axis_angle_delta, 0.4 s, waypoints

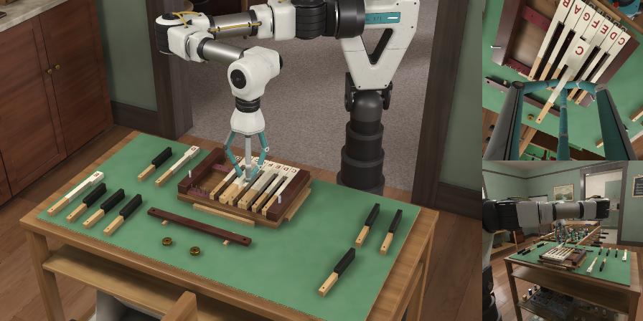R 441 -407 108, 0 -3 -100, 52 85 -3, 7, tips 0 -15 198, 4 6 197, -5 6 197. Base. Camera 1845 -456 1072, -84 2 -54, 4 100 -3

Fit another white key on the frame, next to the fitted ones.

position: -9.5 -3.9 -0.5; rotation: -0.47 0.33 0.82 0.8; gripper: 0.0; thumb: 0.0 1.4 -0.4; index: -1.1 -0.9 -0.6; middle: 1.0 -0.9 -0.6
base: 0.0 0.0 0.0
